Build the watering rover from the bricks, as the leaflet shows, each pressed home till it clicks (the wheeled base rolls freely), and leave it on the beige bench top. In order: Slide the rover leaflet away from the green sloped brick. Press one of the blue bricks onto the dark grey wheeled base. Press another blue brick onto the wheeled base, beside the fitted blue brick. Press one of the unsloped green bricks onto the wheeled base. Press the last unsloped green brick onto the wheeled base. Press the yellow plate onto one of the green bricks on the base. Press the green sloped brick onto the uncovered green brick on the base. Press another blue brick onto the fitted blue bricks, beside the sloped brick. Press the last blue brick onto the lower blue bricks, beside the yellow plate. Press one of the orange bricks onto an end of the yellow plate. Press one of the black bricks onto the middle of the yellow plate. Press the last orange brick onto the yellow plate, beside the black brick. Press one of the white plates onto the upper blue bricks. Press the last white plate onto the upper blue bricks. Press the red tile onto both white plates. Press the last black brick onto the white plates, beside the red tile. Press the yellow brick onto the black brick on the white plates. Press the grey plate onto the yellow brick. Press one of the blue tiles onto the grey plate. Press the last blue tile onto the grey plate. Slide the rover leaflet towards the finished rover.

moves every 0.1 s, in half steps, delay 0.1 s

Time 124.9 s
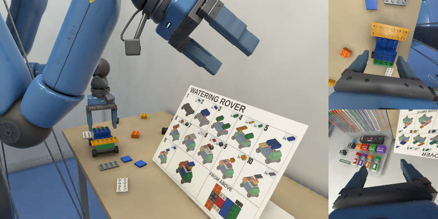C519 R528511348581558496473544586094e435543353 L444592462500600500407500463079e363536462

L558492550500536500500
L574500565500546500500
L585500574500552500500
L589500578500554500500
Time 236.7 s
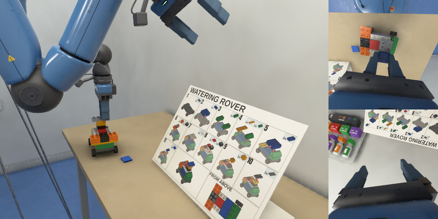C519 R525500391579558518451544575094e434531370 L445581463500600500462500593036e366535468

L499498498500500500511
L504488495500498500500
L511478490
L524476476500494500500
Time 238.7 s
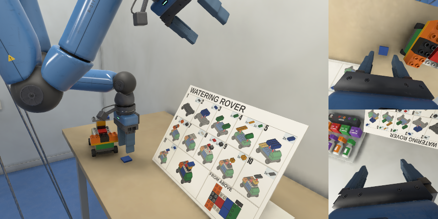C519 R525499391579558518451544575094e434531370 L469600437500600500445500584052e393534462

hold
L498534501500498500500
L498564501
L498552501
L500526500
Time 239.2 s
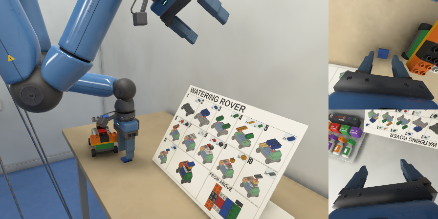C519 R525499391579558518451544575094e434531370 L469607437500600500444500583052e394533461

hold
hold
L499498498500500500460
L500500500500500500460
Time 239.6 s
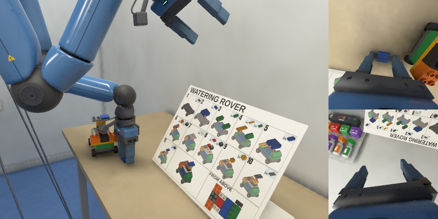C519 R525499391579558518451544575094e434531370 L469611437500600500444500583052e395533461

L500500500500500500460
hold
L500500500500500500460
L500500500500500500468
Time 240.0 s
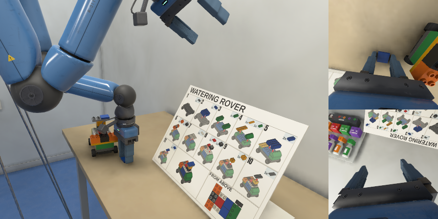C519 R525499391579558518451544575094e434531370 L469611437500600500444500583032e395533461

hold
hold
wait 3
L500486500
L500470500
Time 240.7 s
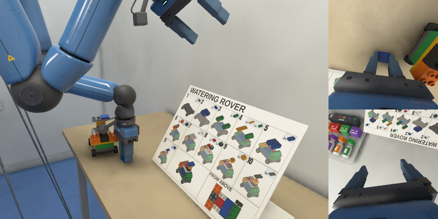C519 R525499391579558518451544575094e434531370 L469611437500600500444500583031e395533461

L498450501
L498430501
L495420503
L490420507500502500500
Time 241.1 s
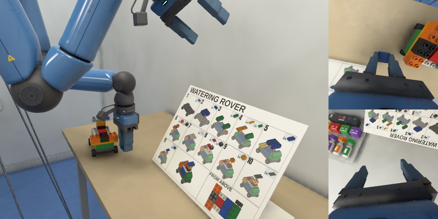C519 R525499391579558518451544575094e434531370 L469598437500600500444500583031e393534462

L475422517500504500500
L457426529501508502500
L437438544501512502500
L422452554501514502500
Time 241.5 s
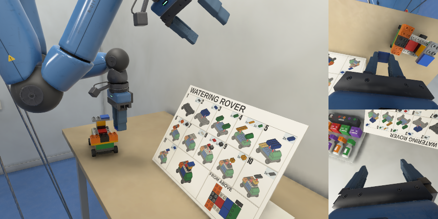C519 R525500391579558518451544575094e434531370 L462581442501600500448500586031e387535464

L419472558500514500500
L423488556500514500500
L434496546501512502500
L450500535501508502500
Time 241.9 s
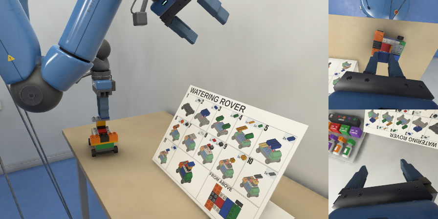C519 R525499391579558518451544575094e434531370 L445575454501600499458501591031e370535468

L467502524501506502500
L478502514
L490508507500502500500
L497512504
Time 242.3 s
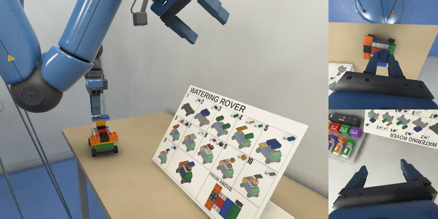C519 R525499391579558518451544575094e434531370 L438576459500600500461500592031e361534469

hold
hold
hold
L498502501
L496504502503500501500
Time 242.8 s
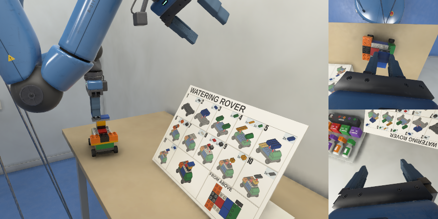C519 R525499391579558518451544575094e434531370 L438577459500600500461500592031e360534469

L498508501
L500512500
L500510500
L500504500
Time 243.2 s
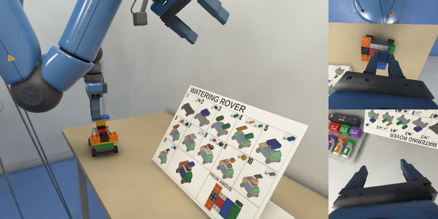C519 R525499391579558518451544575094e434531370 L438579459500600501461499592031e360534469

L500502500
L500504500
hold
hold
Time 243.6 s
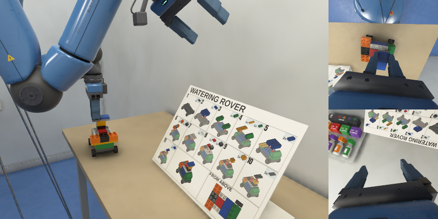C519 R525499391579558518451544575094e434531370 L438580459500600501461499592031e359534469

hold
L501500502
L501498502
L502498499498500501500
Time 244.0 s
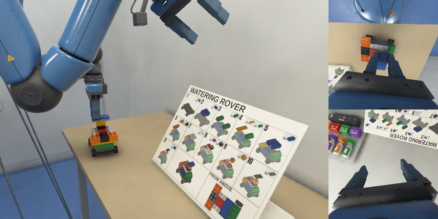C519 R525500391579558518451544575094e434531370 L438579460500600501461499592031e359534469

L502498499
L500500500
L500502500
L500504500
L500504500
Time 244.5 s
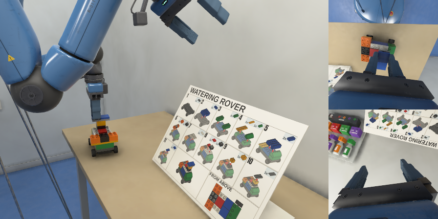C519 R525499391579558518451544575094e434531370 L438579459500600500461500592031e360534469

hold
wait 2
L500500500
L500498500
hold
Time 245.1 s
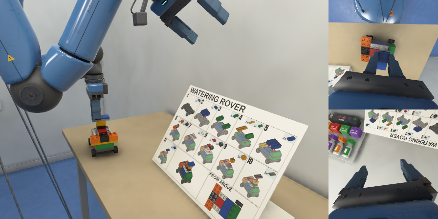C519 R525499391579558518451544575094e434531370 L438579459500600500461500592031e360534469

L498498501
L498500501
L500502500
L500504500
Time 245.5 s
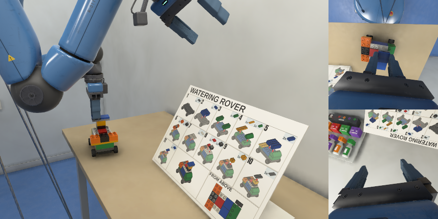C519 R525499391579558518451544575094e434531370 L438579460500600500461500592031e360534469

hold
L500502500
hold
hold
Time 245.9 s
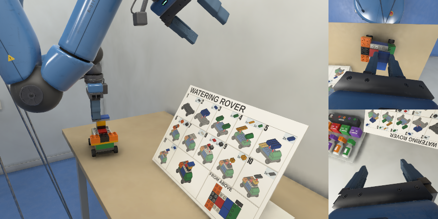C519 R525499391579558518451544575094e434531370 L438580460500600500461500592031e360534469

hold
L500508500
L500512500
L501516502
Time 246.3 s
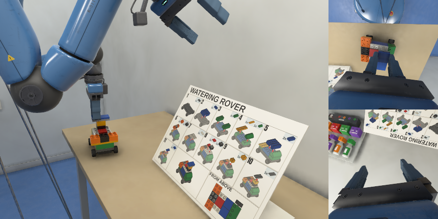C519 R525499391579558518451544575094e434531370 L438580459500600500462500592031e360534469

L499516503500498500500
L499518503
L501520502
hold
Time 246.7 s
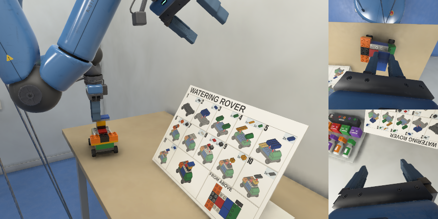C519 R525499391580558518451544575094e434531370 L438581459500600500461500592031e359534469

L499520503
hold
hold
hold
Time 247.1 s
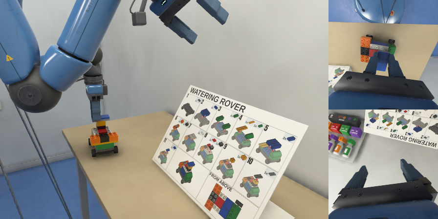C519 R525499391580558518451544575094e434531370 L438581459501600500461500592031e359534469

L499510503
L499502503501500502510
L499500503501500502508
hold
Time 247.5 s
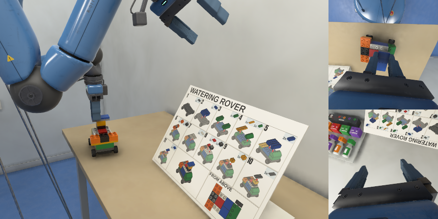C519 R525500391579558518451544575094e434531370 L438581460500600500461500592031e359534469

L500500500
hold
hold
L500498500
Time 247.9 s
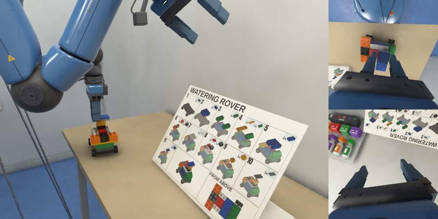C519 R525499391579558518451544575094e434531370 L438581460500600500461500592039e360534469

L504492503
L509486504500500500461
L520490508
L528496510
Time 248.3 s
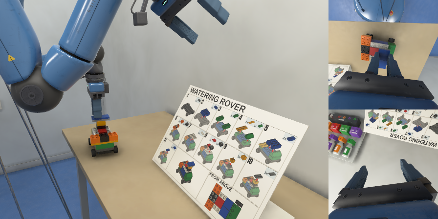C519 R525499391579558518451544575094e434531370 L439579460500600500461500592018e361534469

L520498508
hold
L500500500
hold
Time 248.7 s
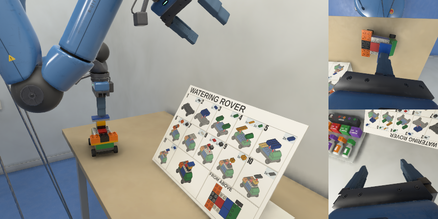C519 R525500391579558518451544575094e434531370 L443578462500600500461500592000e365535468

hold
hold
L500506500
L500510500
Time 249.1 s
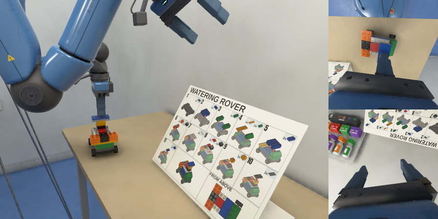C519 R525499391579558518451544575094e434531370 L443579462500600500461500592000e365535468

L500510500
L500510500
L500514500
L500516500
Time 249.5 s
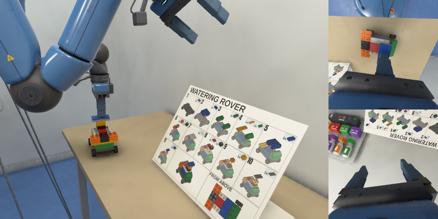C519 R525499391579558518451544575094e434531370 L443580461500600500461500592000e364534468

hold
L499516503
hold
hold
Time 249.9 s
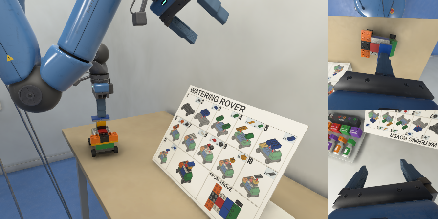C519 R525499391579558518451544575094e434531370 L443580461500600500461500592000e365534468

hold
hold
L499508503
L499498503500500500540
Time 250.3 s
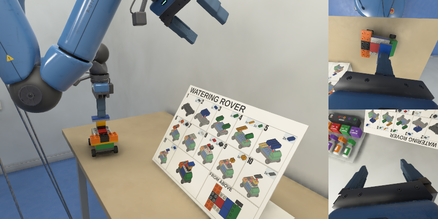C519 R525499391579558518451544575094e434531370 L443580461500600500461500592000e365535468

L500482500500500500540
L504462498499500498540
L519442497499500489538
L535434498500500482500
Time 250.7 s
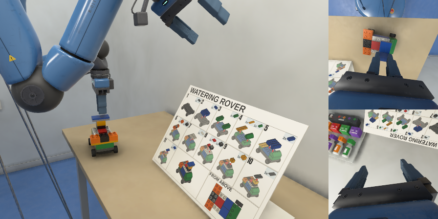C519 R525499391579558518451544575094e434531370 L444574462501600500461501592029e365535468

L535446498500500482500
L526466498498500488500
L515484499499500494500
hold
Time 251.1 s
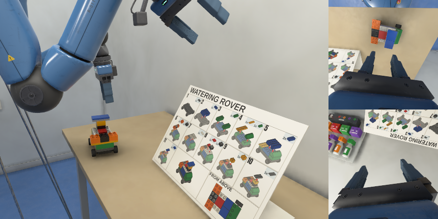C519 R525499391579558518451544575094e434531370 L450564461513599499461506592045e368535468

hold
hold
hold
B500499500
B505492500
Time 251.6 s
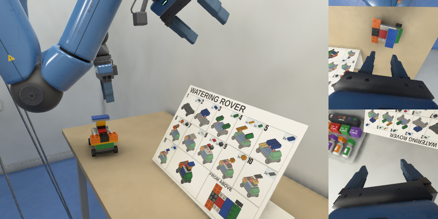C519 R525499391579558518451544575094e434531370 L451563461513599499461506592045e369535468

B513480500
B521467500
B525458500
B527456500
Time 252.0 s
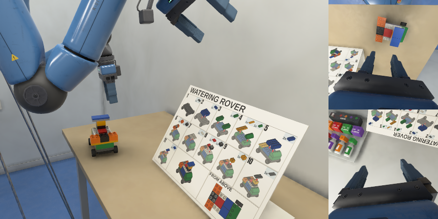C519 R530498386580558518451544575094e441531364 L456563456514599498461507592045e376535462

B525459500
B520468500
B511482501
hold
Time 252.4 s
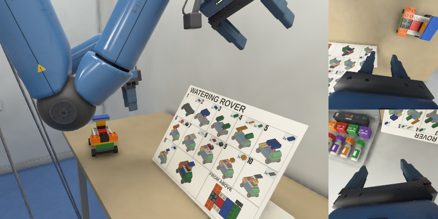C519 R550501369579558518451543576094e457531350 L475564439513599500461505592045e392535447

hold
hold
hold
hold
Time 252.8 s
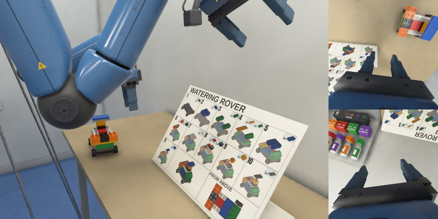C519 R548499371580558518451544575094e458531349 L473564441513599499461506592045e392535447

hold
hold
hold
hold
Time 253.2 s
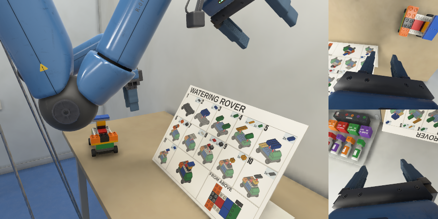C519 R550500369579558518451543576094e458531349 L475564439513599499461506592045e393535447

hold
L515486503498486496500
L538474503496472493500
L556466505493464490500
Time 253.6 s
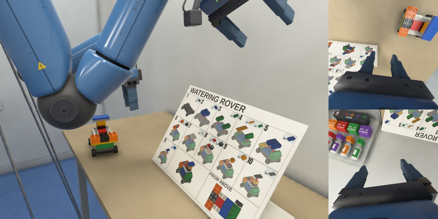C519 R549499371579558518451544575094e458531349 L475562441514599499457507590045e394535447

L568462510490460489500
L577462510488456490500
L582466507483454493500
L583476500477452499500
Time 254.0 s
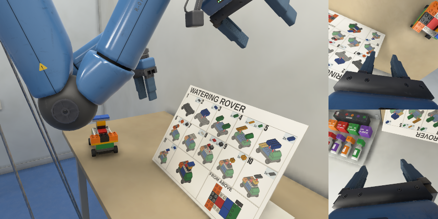C519 R549500370579558518451544575094e458531349 L490555442522598498433517572045e407535446

L581486492471454506500
L577490478465454511500
L571490468462452518500
L565486455456452525500
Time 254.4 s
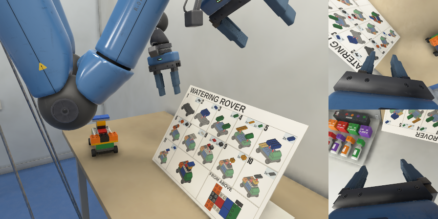C519 R549499370579558518451544575094e458531349 L508551440521596484411526539045e425532447

L558478447450454530500
L552468444447454536500
L548460444448454543500
L544456450453458549500
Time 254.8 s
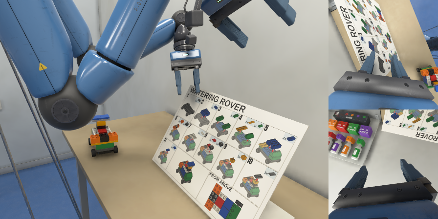C519 R549499370579558518451544575094e458531349 L522546429509589456400509497045e443525449

L541454458460464550500
L540458473469470545500
L539466484476474541500
L547484491483474529500
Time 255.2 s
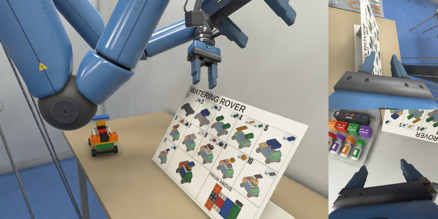C519 R549499370579558518451544575094e458531349 L532537420495573431410468472045e458515452

L558500495488474515500
L556512496491476505500
L550520497495478498500
L533526499496486497500
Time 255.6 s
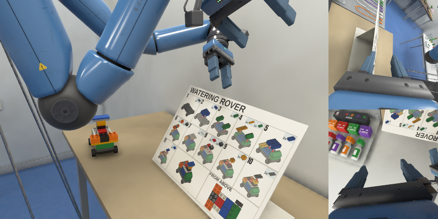C519 R549499370579558518451544575094e458531349 L543536419498564423422451461045e465507454

L518526500499492498500
L509522500
L502516499
L498508501
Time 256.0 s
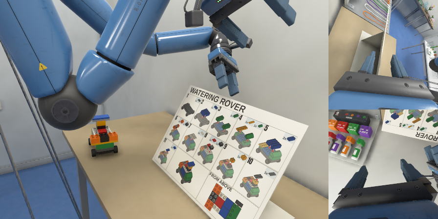C519 R549499370579558518451544575094e458531349 L549541418505562422425450456045e467506454

hold
L500500500
hold
L501500497
L503506487
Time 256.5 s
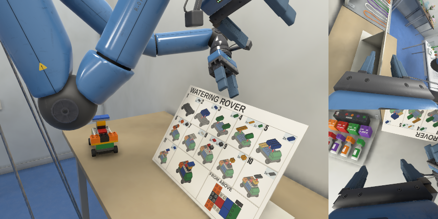C519 R549499370579558518451544575094e458531349 L549542418505563422425451456045e466506454

L503516476500502500500
L503524467
L501528463
L501524468
